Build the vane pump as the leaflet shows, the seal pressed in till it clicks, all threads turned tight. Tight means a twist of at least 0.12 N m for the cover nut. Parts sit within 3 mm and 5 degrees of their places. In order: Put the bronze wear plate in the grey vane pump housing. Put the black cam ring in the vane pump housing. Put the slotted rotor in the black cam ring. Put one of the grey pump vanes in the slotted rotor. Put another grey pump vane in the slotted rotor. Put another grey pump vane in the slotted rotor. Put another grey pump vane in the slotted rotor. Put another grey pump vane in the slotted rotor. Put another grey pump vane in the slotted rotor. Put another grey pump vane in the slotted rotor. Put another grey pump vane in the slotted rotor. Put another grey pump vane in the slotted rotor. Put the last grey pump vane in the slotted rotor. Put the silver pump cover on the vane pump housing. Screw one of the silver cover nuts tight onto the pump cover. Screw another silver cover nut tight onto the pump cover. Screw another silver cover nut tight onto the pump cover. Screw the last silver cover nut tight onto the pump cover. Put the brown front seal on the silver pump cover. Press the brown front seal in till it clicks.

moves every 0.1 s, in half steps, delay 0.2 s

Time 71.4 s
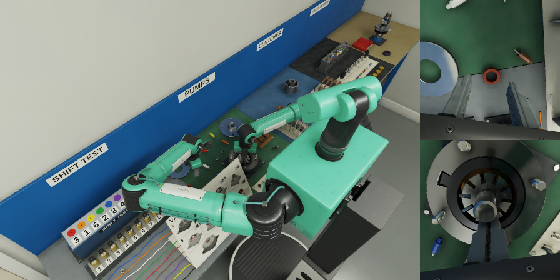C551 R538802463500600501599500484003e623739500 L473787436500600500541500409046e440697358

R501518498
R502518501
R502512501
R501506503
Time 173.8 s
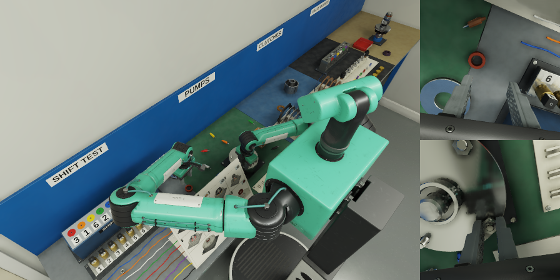C551 R539803453500600501565500424017e625756487 L465782421500600500445500417046e436690342

R503498499500388500500
R503496499500384500500
R503498499500384500500
R503498499500384500500e478454532
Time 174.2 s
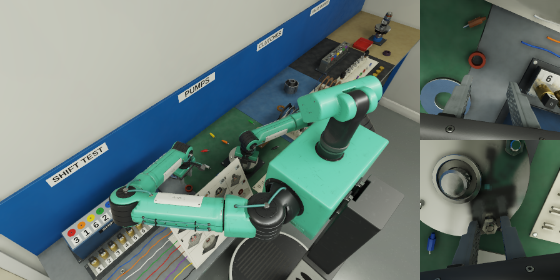C551 R539803453500600501597500477027e623749493 L465782421500600500445500417046e436690342

R501498498500384500500
R501498498500384500500
R503498499500384500500
R503498499500384500500
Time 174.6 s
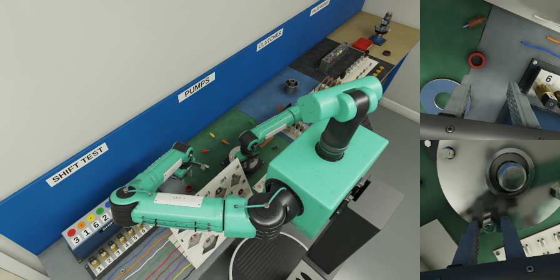C551 R539803453500600501582500557027e619740500 L465782421500600500445500417046e436690342

R503498499500384500500e477456521
R503500499500384500500
R503498499500384500500
R503498499501390498500
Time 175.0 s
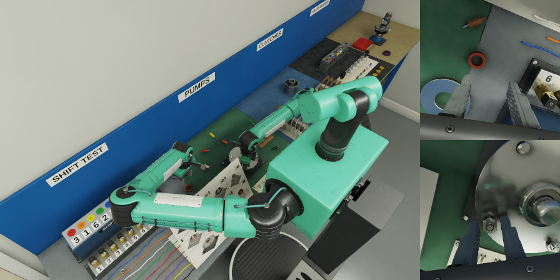C551 R539803453500600501513499599027e615731504 L465782421500600500445500417046e436690342

R501498498500424500500
R501498498500460500500
hold
R503498499500496500500
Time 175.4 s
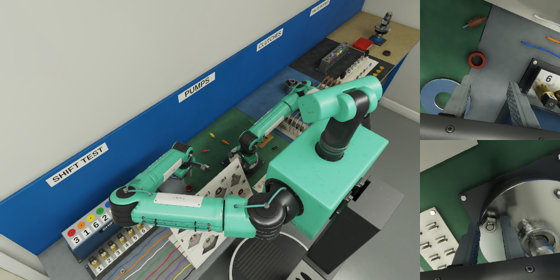C551 R539803453500600501443499582027e611724507 L465782421500600500445500417046e436690342

hold
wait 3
R501500498
hold
hold
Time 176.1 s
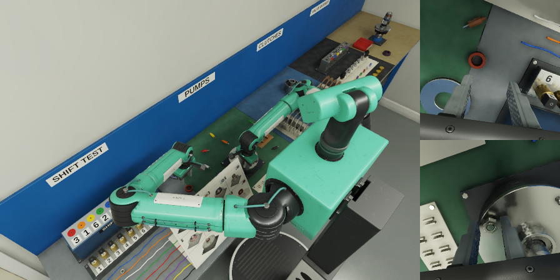C551 R539803453500600501438499579027e611724507 L465782421500600500445500417046e436690342

hold
R503500499500516500473
R503500499500538500500
R503500499500570500500e509520493
R501500498500598500500
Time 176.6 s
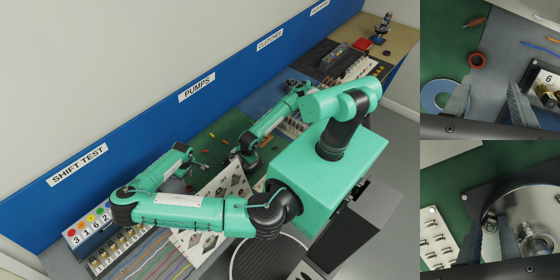C551 R539803453500600501445499583017e611724507 L465782421500600500445500417046e436690342

R501500498500612500500
R501500498499616502500
R501500498499616502500
R501498498500616500500e516536481
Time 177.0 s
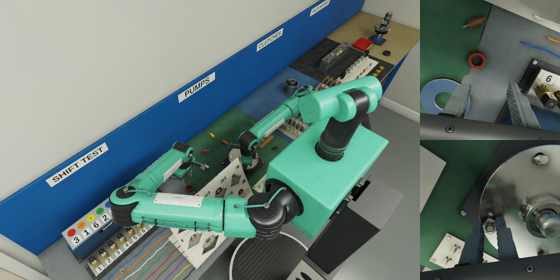C551 R539803453500600501511499599016e614730505 L465782421500600500445500417046e436690342

R501498498500616500500
R501498498499616502500
R501498498499616502500
R501498498500616500500
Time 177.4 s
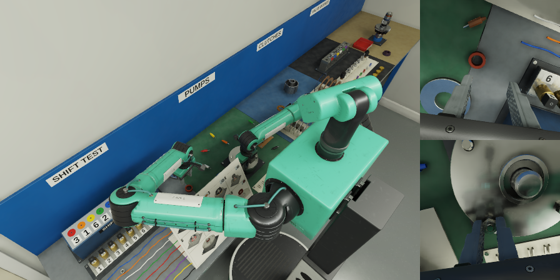C551 R539803453500600501581499558016e618738500 L465782421500600500445500417046e436690342

R501498498500616500500e514538471
R501498498499616502500
R501498498499616502500
R500498500500610500500
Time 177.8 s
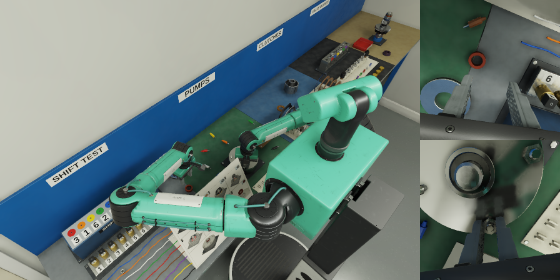C551 R539803453500600500598500479016e622747494 L465782421500600500445500417046e436690342

R500498500500576500500
R500498500499540502500
R500498500500516500500
hold
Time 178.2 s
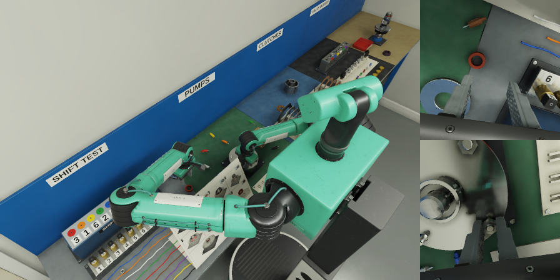C551 R539803453500600500565500424016e625755487 L465782421500600500445500417046e436690342

hold
R500498500501482503511
R501498498501460503500e492480520
R501498498500428500500
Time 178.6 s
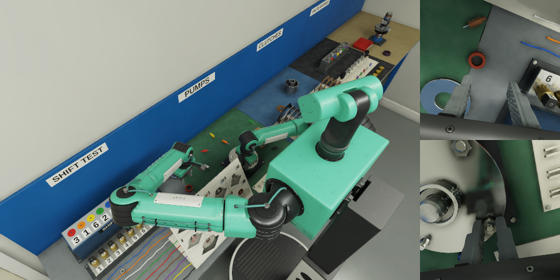C551 R539803453500600500562500421016e625756486 L465782421500600500445500417046e436690342

R503498499501400498500
R503498499500386500500
R503498499500384500500
R503498499500384500500
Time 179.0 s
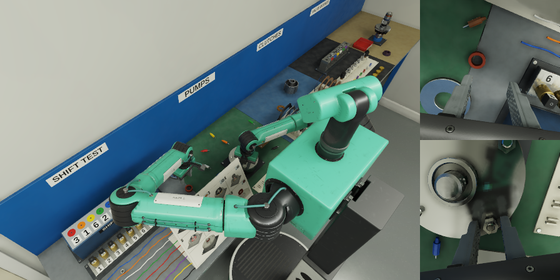C551 R539803453500600501595500467027e623751492 L465782421500600500445500417046e436690342

R503498499500386500500e478454532
R503498499500386500500
R503498499500384500500
R503498499500384500500
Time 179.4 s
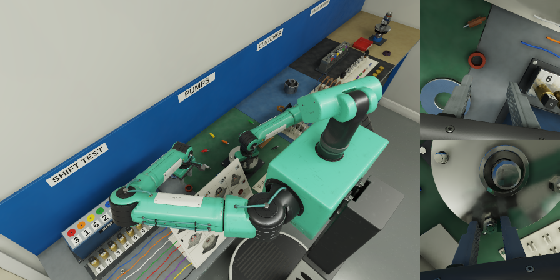C551 R539803453500600501588500548027e620742498 L465782421500600500445500417046e436690342

R503498499500384500500
R501498498500384500500e475456520
R501498498500384500500
R501498498500384500500
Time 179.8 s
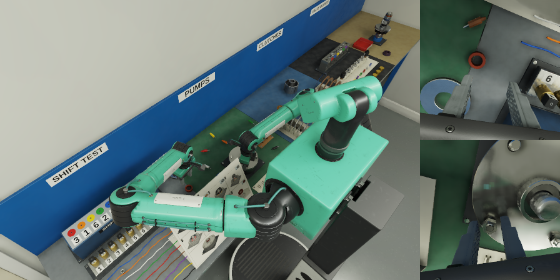C551 R539803453500600501523499597027e616734503 L465782421500600500445500417046e436690342

R503500497500390500500
R503498499500424500500
R503498499500460500500
hold
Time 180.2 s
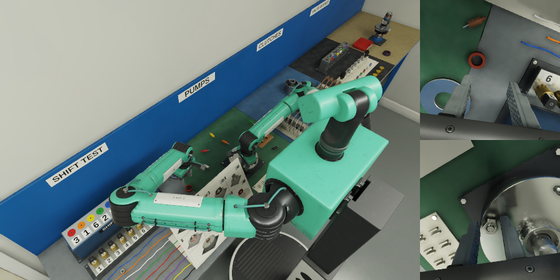C551 R539803453499600501447499585027e611725507 L465782421500600500445500417046e436690342

hold
R502498501500500500500
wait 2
R501500498500516500473
R501500498500538500500
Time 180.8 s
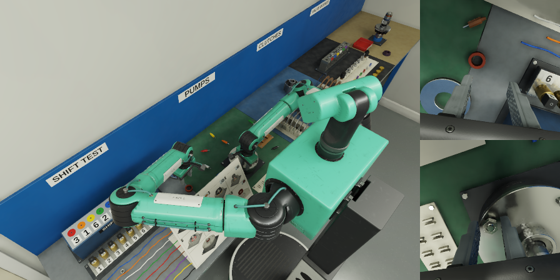C551 R539803453500600501438499578027e611724507 L465782421500600500445500417046e436690342

R501500498500570500500e509520493
R503498499500598500500
R503498499500614500500
R503498499500616500500
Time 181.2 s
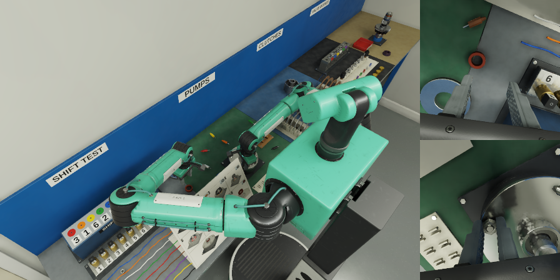C551 R539803453500600501461499592016e612726506 L465782421500600500445500417046e436690342

R501498498500616500500
R501498498500616500500e516536481
R501498498499616502500
R501498498499616502500
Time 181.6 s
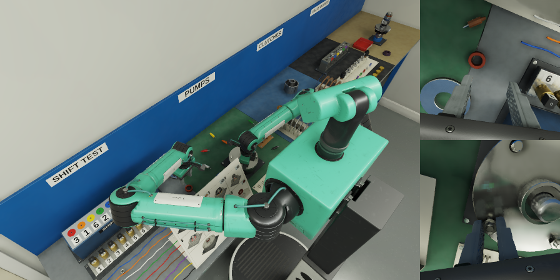C551 R539803453500600501541499591016e616735502 L465782421500600500445500417046e436690342

R501498498500616500500
R501498498500616500500
R501498498499616502500e513538473
R501498498499616502500
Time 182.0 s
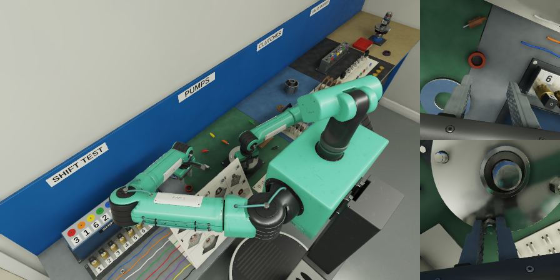C551 R539803453500600501595500530016e620743497 L465782421500600500445500417046e436690342

R501496498500616500500
R501496498500610500500
R501496498499576502500
R501496498499540502500
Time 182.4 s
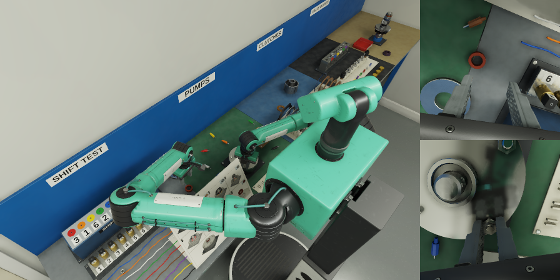C551 R539803453500600501586500449016e624752491 L465782421500600500445500417046e436690342

R501496498500514500500
hold
hold
R501496498500484500511 L501498498
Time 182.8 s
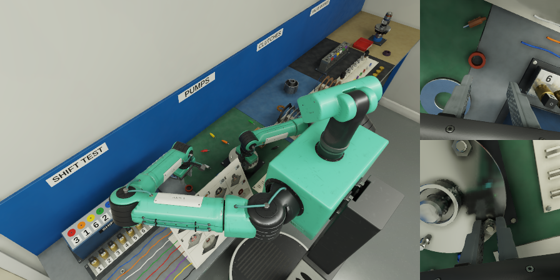C551 R539803453500600500562500421016e625756487 L465782421500600500445500417046e436690342

R501496498500462500500
R501496498502428501500
R503500499500402500500e485458537
R503500499500388500500
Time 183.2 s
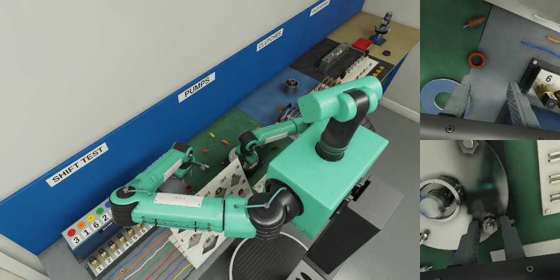C551 R539803453500600500571500429027e625755488 L465782421500600500445500417046e436690342

R502500501500384500500
R503498499500384500500
R503498499500384500500
R503498499500384500500e478456528
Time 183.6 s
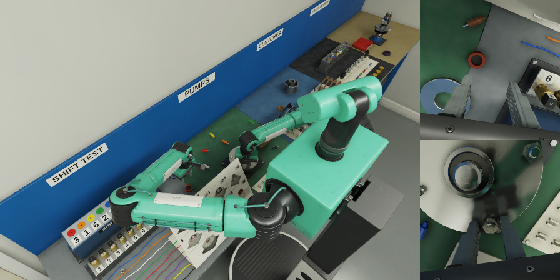C551 R539803453500600501600500498027e622746495 L465782421500600500445500417046e436690342

R503498499500384500500
R503498499500384500500
R501498498500384500500
R501498498500384500500e475456520
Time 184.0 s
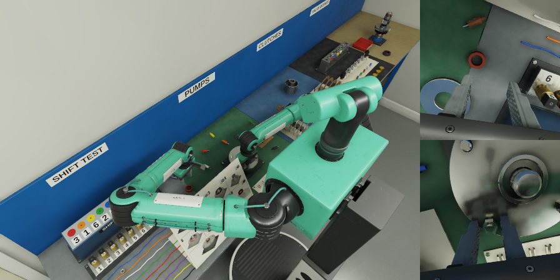C551 R539803453500600501569500573027e618737501 L465782421500600500445500417046e436690342

R503498499500384500500
R503498499500384500500
R503498499500392500500
R501498498500424500500
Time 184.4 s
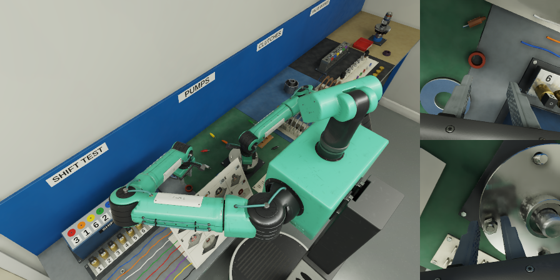C551 R539803453499600501492499600027e613729505 L465782421500600500445500417046e436690342

R501498498500460500500
hold
R503498499500496500500
hold
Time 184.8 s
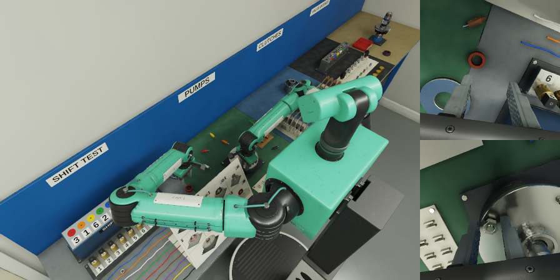C551 R539803453500600501440499580027e611724507 L465782421500600500445500417046e436690342

hold
R502500501500518500473
R502500501500538500500
R503500499500570500500e509520493
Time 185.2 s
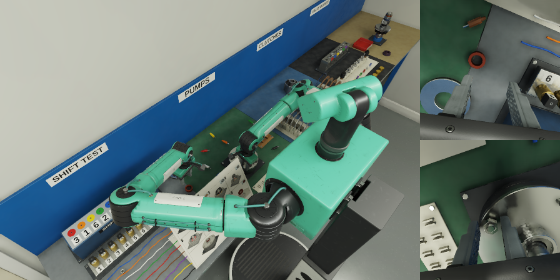C551 R539803453500600501438499578027e610724507 L465782421500600500445500417046e436690342

R503500499500598500500
R501500498500612500500
R501498498500616500500
R501498498500616500500
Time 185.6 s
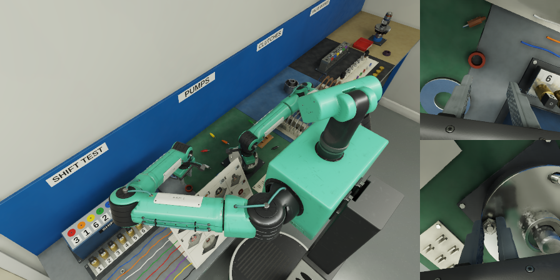C551 R539803453500600500480499598016e613728506 L465782421500600500445500417046e436690342

R501498498500616500500e516536481
R501498498499616502500
R501498498499616502500
R501498498499616502500
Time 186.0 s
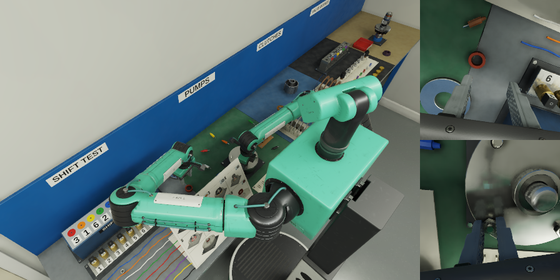C551 R539803453500600501559499581016e617736502 L465782421500600500445500417046e436690342

R501498498500616500500 L503498499
R501498498500616500500e513538473
R501498498499616502500
R501498498499616502500
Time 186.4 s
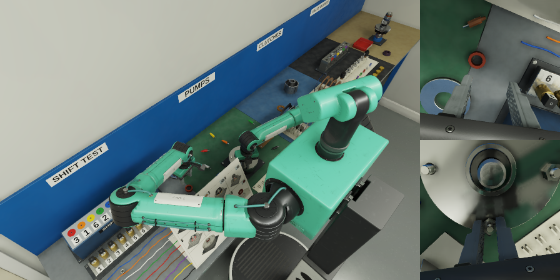C551 R539803453500600501600500510016e621745496 L465782421500600500445500417046e436690342

R501498498499610502500
R500496500500578500500
R500496500500540500500
hold
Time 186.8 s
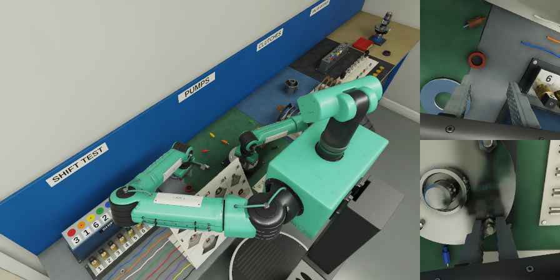C551 R539804453500600501575500434016e625754489 L465782421500600500445500417046e436690342

hold
hold
R500496500499484502511
R501496498499462502500
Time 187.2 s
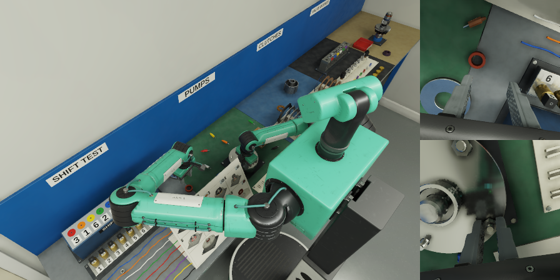C551 R539804453500600500562500421016e625756487 L465782421500600500445500417046e436690342

R501498498500428500500e485468531
R503500499502402501500
R503500499502388501500
R503498497500384500500
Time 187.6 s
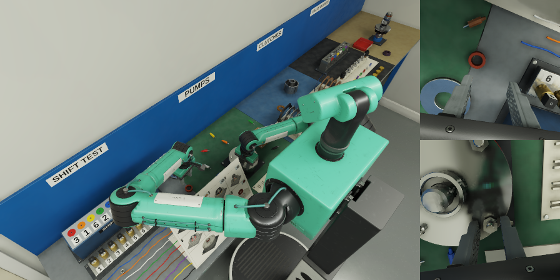C551 R539803453500600500580500441027e624753490 L465782421500600500445500417046e436690342

R503498499501384498500
R503498499501384498500e478454532
R503500499500384500500
R503498499500384500500
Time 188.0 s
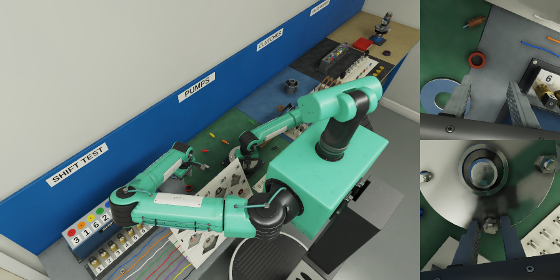C551 R539803453500600501598500518027e621744497 L465782421500600500445500417046e436690342

R503498499500384500500
R501498498500384500500
R503498499500384500500e477456521
R503498499498384499500
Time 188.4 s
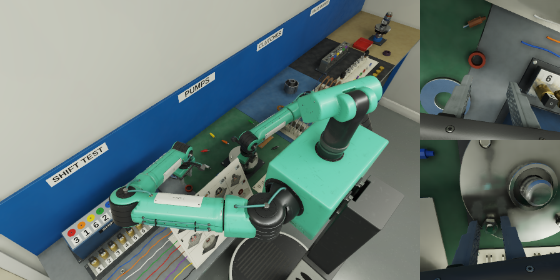C551 R539803453500600501552499585027e617735502 L465782421500600500445500417046e436690342

R501498498500384500500
R501498498500390500500
R503498499500424500500
R503498499500462500500
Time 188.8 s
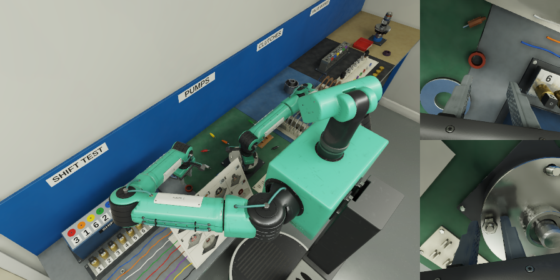C551 R539803453500600501471499596027e612727506 L465782421500600500445500417046e436690342

R503498499500486500500
hold
hold
hold
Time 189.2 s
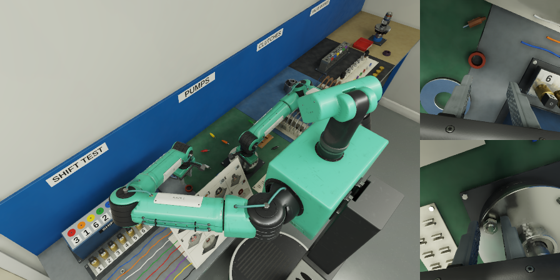C551 R539803453500600501438499579027e610724507 L465782421500600500445500417046e436690342

R503500499500516500473
R503500499500538500500
R501500498500570500500e507520492
R501500498500598500500
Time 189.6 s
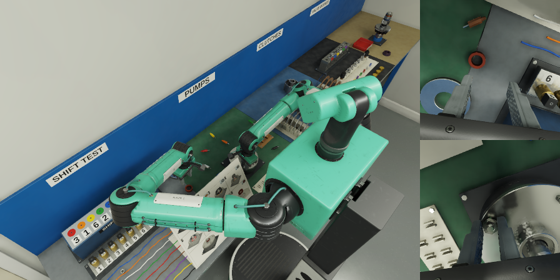C551 R539803453500600501444499583016e611724507 L465782421500600500445500417046e436690342

R501500498500614500500
R501500498500616500500
R501500498500616500500
R501498498500616500500e518536481
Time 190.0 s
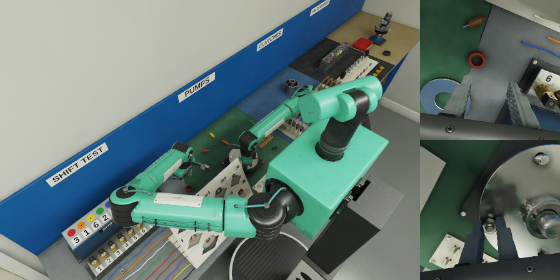C551 R539803453500600501511499599016e614730505 L465782421500600500445500417046e436690342

R501498498500616500500
R501498498500616500500
R501498498502616501500
R501498498500616500500
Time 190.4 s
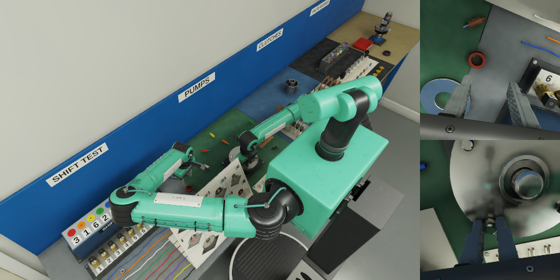C551 R539804453500600500581500558016e618738501 L465782421500600500445500417046e436690342

R501498498499616502500e516538472
R501498498499616502500
R500498500500616500500
R500498500500610500500
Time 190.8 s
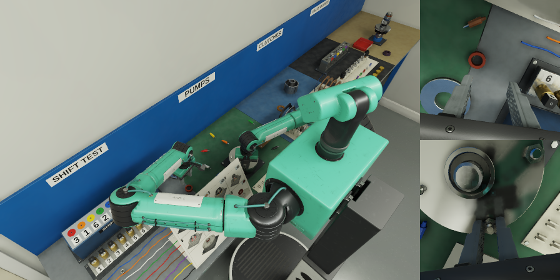C551 R539804453500600501598500479016e622747495 L465782421500600500445500417046e436690342

R500498500499578502500
R500498500499540502500
R500498500500514500500
hold
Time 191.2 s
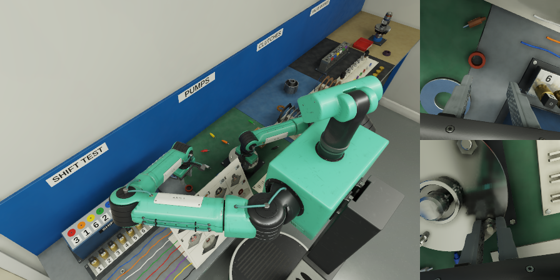C551 R539804453500600500564500423016e625755488 L465782421500600500445500417046e436690342

hold
R500498500502482501511
R501498498502462501500
R503498499500428500500e488468530
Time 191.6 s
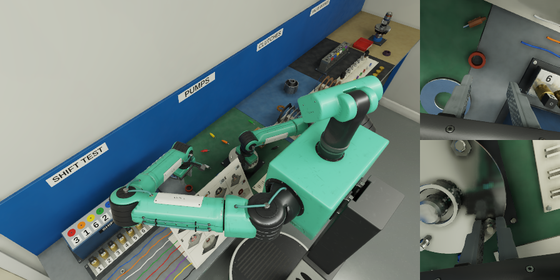C551 R539804453500600500562500422020e625756487 L465782421500600500445500417046e436690342

R503498499500402500500
R503498499500386500500
R503500497500384500500
R503498499500384500500
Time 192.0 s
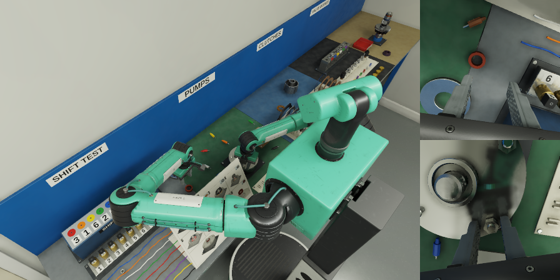C551 R539804453500600501594501467027e623750492 L465782421500600500445500417046e436690342

R503498499500384500500e478454532
R503498499500384500500
R503498499501384498500
R501498498501384498500
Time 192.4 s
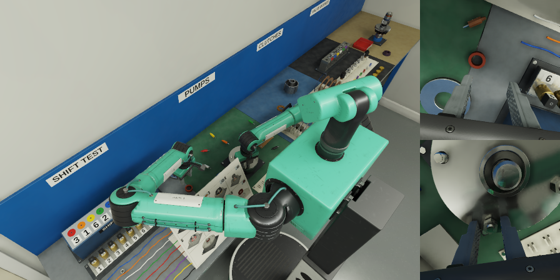C551 R539804453499600501588500548027e620741499 L465782421500600500445500417046e436690342

R501498498500386500500
R503498499498386499500e478456521
R503498499498384499500
R501498498500384500500
